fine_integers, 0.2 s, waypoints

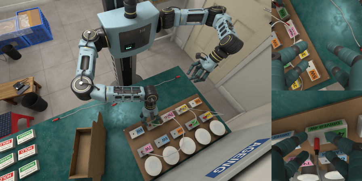R 534 -105 67, 34 -9 -94, 26 96 0, 27, tips 19 -22 131, 19 22 131, -19 23 131, -19 -22 131. L 450 192 230, -3 -47 -88, -85 47 -22, 28, tips 19 22 131, 19 -22 131, -19 -22 131, -19 22 131. Base. Camera 665 -276 816, -41 22 -88, 44 90 2
53445,-10543,6721,3712,27584,-619,2730,1857,-2194,13144,1857,2156,13141,-1857,2256,13096,-1857,-2184,13107,45016,19249,23044,13689,-24585,5864,2796,1859,2208,13088,1857,-2207,13121,-1857,-2214,13077,-1857,2223,13085,0,0,0

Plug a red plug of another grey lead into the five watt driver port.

53530,-10423,8663,4853,28197,261,2734,1857,-2173,13122,1857,2150,13143,-1857,2272,13092,-1857,-2179,13100,43609,15354,22710,13893,-23727,6346,2787,1859,2213,13085,1857,-2239,13102,-1857,-2206,13082,-1857,2215,13090,-6,-5,1
